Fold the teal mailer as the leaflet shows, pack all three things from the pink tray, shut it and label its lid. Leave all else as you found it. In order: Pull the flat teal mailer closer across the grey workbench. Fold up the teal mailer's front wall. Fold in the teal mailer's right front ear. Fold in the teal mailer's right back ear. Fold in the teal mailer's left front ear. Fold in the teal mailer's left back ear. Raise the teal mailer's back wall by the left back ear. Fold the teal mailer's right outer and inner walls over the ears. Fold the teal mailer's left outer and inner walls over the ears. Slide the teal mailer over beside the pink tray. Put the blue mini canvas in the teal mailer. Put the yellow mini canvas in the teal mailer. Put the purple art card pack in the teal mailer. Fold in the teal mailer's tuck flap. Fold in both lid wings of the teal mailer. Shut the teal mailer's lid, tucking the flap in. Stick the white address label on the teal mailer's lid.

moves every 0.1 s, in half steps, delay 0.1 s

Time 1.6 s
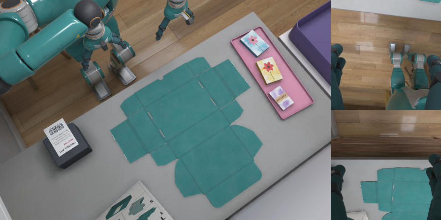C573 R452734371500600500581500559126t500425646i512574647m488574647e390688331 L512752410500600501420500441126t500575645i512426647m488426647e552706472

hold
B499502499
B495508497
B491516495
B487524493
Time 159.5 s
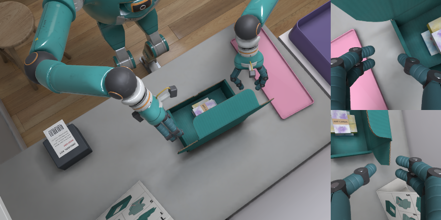C573 R507710299550584478533458415029t500476645i512523646m488523646e418697342 L575745349521589459403525504035t500527646i512475647m488475647e594707438

R536568441519508511500 L553446514502560496500
R547566460513506509500 L550444498500564498500
R531538482 L542446467500566496500
L530452442502560496500
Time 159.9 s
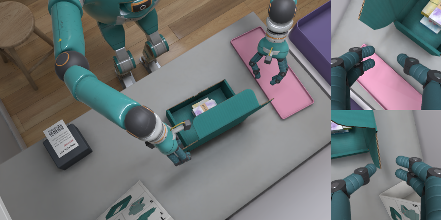C573 R514723289543589488532473409029t500476645i512523646m488523646e437699343 L586733350503588454415527546034t500526646i512475647m488475647e598705447

L513464431502548496500
L505474429500538496500
L505482435500530498500
R502500500 L503490460500518498500
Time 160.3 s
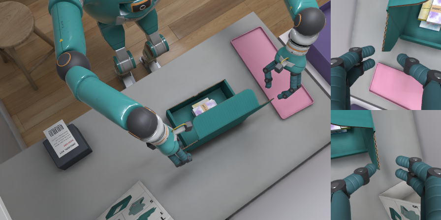C573 R513723288543589487531472409029t500476645i512523646m488523646e438699344 L589725335489589456437528573034t500526646i512475647m488475647e590702432

hold
hold
hold
hold
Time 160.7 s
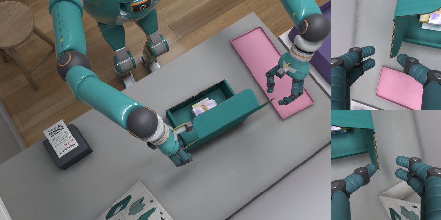C573 R514723288543589487531472409029t500476645i512523646m488523646e439699344 L589724332487589456441528576034t500526646i512475647m488475647e584700425

hold
hold
R498500502 L500502500
hold
hold
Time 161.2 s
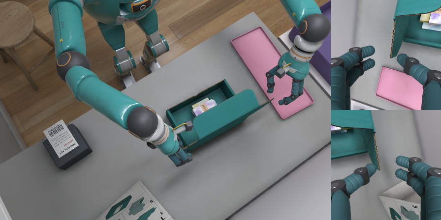C573 R513723288543589487531472409029t500476645i512523646m488523646e438699344 L589724332487589456441529575034t500526646i512475647m488475647e584700425

hold
R504516506t500504500i500497500m500496500 L496516498t500496500i500504500m500504500
R507532510498500498500i500496500 L490530499498500500500t500495500i500505500m500505500
R507538508498498498500t500504500i500496500m500496500 L488536497t500495500i500505500m500505500
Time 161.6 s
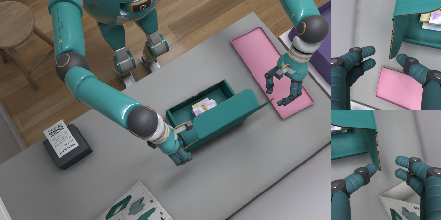C573 R514725289543589487531472409026t500478645i512522646m488521646e437700343 L588727332487589456441529575031t500525646i512476647m488477647e585701426

R507536508t500504500i500496500m500496500 L488534497498500498500t500495500i500505500m500505500
R507536510498498498500t500504500i500496500m500496500 L488534497t500495500i500505500m500505500
R507534510t500504500i500496500m500496500 L490532499t500495500i500505500m500505500
R504520506t500504500i500496500m500496500 L494520498t500495500i500505500m500505500
